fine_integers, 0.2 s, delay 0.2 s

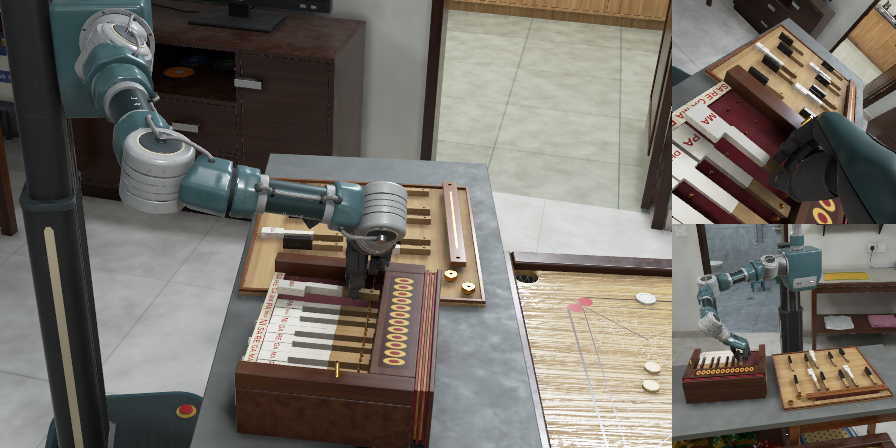R 437 -424 130, -8 0 -100, 11 99 -1, 7, tips 15 38 125, 21 62 126, 4 59 125, -10 41 66, -21 39 60. Base. Camera 229 -1686 960, 12 86 -49, 99 -12 2
43738,-42438,12975,-1698,-30573,25,712,1523,3828,12548,2102,6160,12639,369,5921,12537,-994,4056,6620,-2148,3900,5984,0,0,0

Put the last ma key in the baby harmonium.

43811,-42402,12667,-1833,-30554,8,0,1540,5615,11935,2084,5410,12487,431,5049,12137,-997,4068,6618,-2105,3976,5942,-21,4,2
